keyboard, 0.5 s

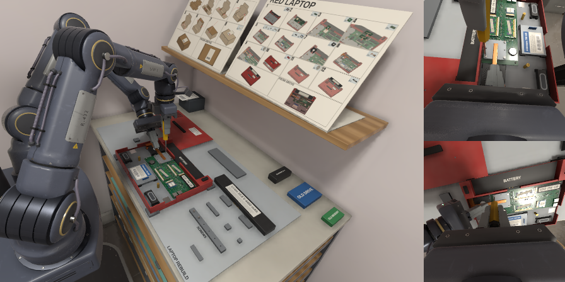R -132 477 770, 1 100 0, 50 0 -87, 16. L -176 571 789, 42 70 -58, -81 0 -59, 0. Base. Camera 620, 5 55 83, 100 -10 0

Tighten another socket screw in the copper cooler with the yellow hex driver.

R> a2 w1 q62 x16
